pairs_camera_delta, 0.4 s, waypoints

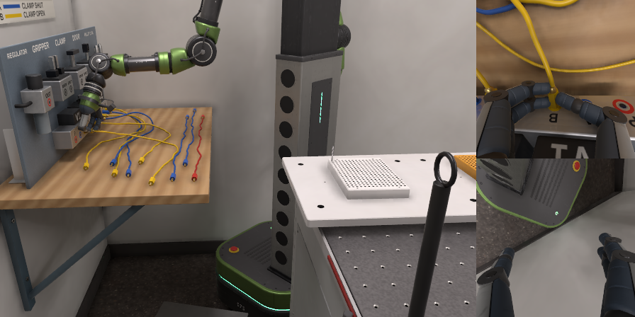R 331 30 1867, -37 80 48, -89 -45 6, 126, tips 0 -75 146, 12 74 147, -12 74 147. L -521 -90 1415, -20 85 48, -16 46 -88, 4, tips 0 8 126, 12 -13 131, -12 -13 132. Base. Camera 1346, -1 -93 -37

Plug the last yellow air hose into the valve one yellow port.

R: position x=-1 y=+0 z=+0 thumb thumb_x=+0 thumb_y=+0 thumb_z=+0 index index_x=+0 index_y=+0 index_z=+0 middle middle_x=+0 middle_y=+0 middle_z=+0 | L: position x=+3 y=+0 z=+1 rotation rx=+0.0 ry=+0.1 rz=-0.1 grip=-4 thumb thumb_x=+0 thumb_y=-14 thumb_z=-10 index index_x=+0 index_y=+16 index_z=-10 middle middle_x=+0 middle_y=+17 middle_z=-11 | base forward=+0 left=+0 turn_left=+0.0
